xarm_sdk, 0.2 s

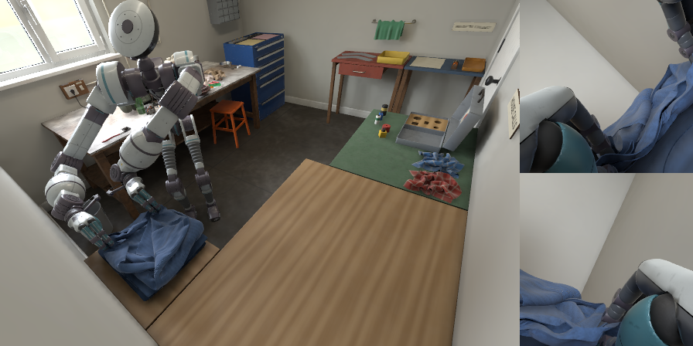R 862 -221 73, 55 49 -68, 63 29 72, 0, tips 22 53 150, 28 73 155, 6 70 153. L 735 -68 66, 52 49 -70, -67 -27 -69, 3, tips 23 -50 150, 28 -74 154, 5 -73 154. Base. Camera 1538 239 797, -76 15 -63, 26 96 -8
right.set_servo_cartesian([862.0, -221.4, 73.1, 133.2, -8.7, 124.0])
right.set_gripper_position(0)
right.move_thumb(22.1, 53.1, 150.3)
right.move_index(28.4, 72.7, 154.6)
right.move_middle(6.2, 69.6, 153.0)
left.set_servo_cartesian([734.9, -68.0, 65.7, -135.5, 10.9, -57.4])
left.set_gripper_position(22)
left.move_thumb(22.9, -50.0, 150.5)
left.move_index(28.0, -74.0, 154.2)
left.move_middle(5.4, -73.0, 154.0)
base.move(0.0, 0.0, 0.0)

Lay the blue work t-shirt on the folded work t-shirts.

right.set_servo_cartesian([859.5, -222.1, 69.8, 132.9, -9.1, 124.2])
right.move_thumb(25.2, 74.3, 141.2)
right.move_index(28.7, 51.5, 145.5)
right.move_middle(6.7, 62.3, 149.6)
left.set_servo_cartesian([732.8, -68.9, 62.2, -135.8, 11.1, -57.4])
left.set_gripper_position(0)
left.move_thumb(25.4, -72.3, 140.9)
left.move_index(28.7, -53.8, 146.0)
left.move_middle(6.1, -63.6, 149.6)
base.move(0.0, -0.1, 0.0)
